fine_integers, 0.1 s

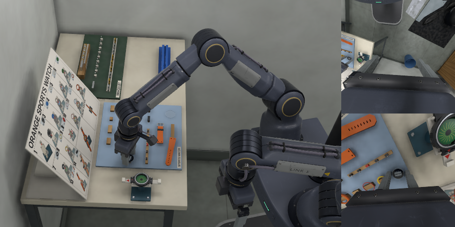R 576 -207 28, 0 0 -100, 61 79 0, 40. L 400 198 321, 0 0 -100, 0 100 0, 110. Base. Camera 763 766 1384, -21 -63 -75, -97 25 6
57566,-20668,2760,-10093,-29733,39,4007,39955,19779,32114,-1,-31395,3,11000,0,0,0

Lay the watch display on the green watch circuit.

57560,-20673,2776,-10097,-29742,29,3607,39959,19773,32116,-1,-31405,1,11000,2,1,1
